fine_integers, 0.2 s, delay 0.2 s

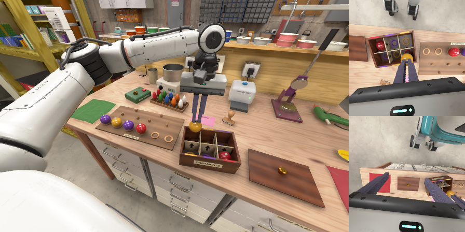R 332 -242 331, 0 0 -100, 0 100 0, 128. L 491 129 158, 0 0 -100, -30 95 1, 9. Base. Camera 145 40 465, 68 36 -64, 47 -88 0
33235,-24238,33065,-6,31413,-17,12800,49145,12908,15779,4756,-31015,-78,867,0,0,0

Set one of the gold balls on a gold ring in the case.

33222,-24246,33068,-7,31417,4,12800,50459,7567,14772,4750,-31067,-40,595,-18,0,-1
